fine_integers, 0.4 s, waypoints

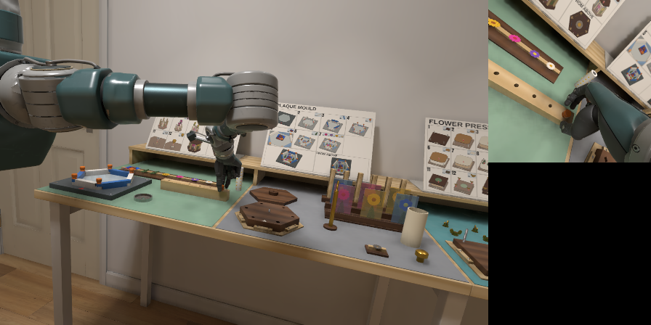R 566 -231 49, 1 1 -100, 98 18 1, 32, tips 14 23 124, 24 70 126, 7 71 125, -10 40 66, -21 39 59. Base. Camera -257 -688 334, 89 41 -20, 44 -89 10
56640,-23114,4866,20076,24142,130,3242,1448,2309,12409,2369,7047,12561,653,7054,12483,-982,3988,6638,-2124,3914,5941,0,0,0

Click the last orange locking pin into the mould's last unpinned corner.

56702,-23150,5064,20043,24101,38,2365,1548,2709,12509,2369,6447,12561,653,6654,12583,-986,3979,6633,-2098,3926,5942,-4,5,0
